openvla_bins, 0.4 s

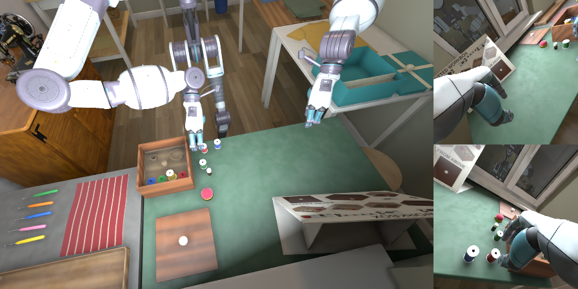R -73 -13 824, 5 70 71, -9 72 -69, 38, tips 21 29 154, 34 87 154, 9 87 155. L 349 -101 743, 7 56 83, 24 -81 53, 21, tips 21 -29 154, 22 -87 155, 9 -55 93. Base. Camera 745, -7 -56 -83

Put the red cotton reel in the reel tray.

139 134 142 127 128 126 81 128 128 128 128 128 128 128 128 128 128 128 128 128 128 128 44 128 128 128 128 128 128 128 128 128 128 128 128
